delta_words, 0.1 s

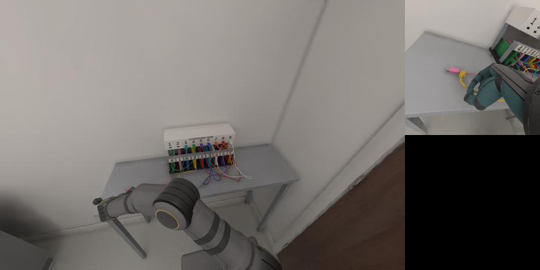R -355 647 352, -35 93 13, 35 0 94, 0, tips 15 31 90, 16 42 92, 5 37 55. Base. Camera 1543, 0 59 81, 100 0 0

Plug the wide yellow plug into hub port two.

R up 15 away 1 tipaway 1 ccw 11 tipleft 1 open 1t500503498i501496497m500500500 B500500500
